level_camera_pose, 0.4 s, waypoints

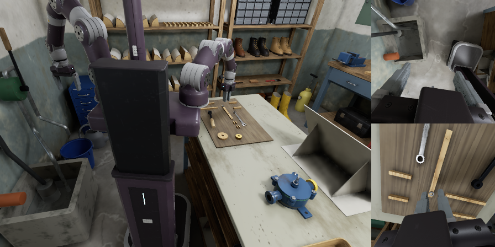R 295 624 1224, 1 100 -1, -79 0 -61, 21. L -626 454 997, 0 100 0, 100 0 -8, 94. Base. Camera 716, 1 56 83, 100 -2 0
R574656556501600499421500439021 L343613499500600500600500492094 B500500500

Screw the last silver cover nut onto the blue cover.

R571666563501600500426501433021
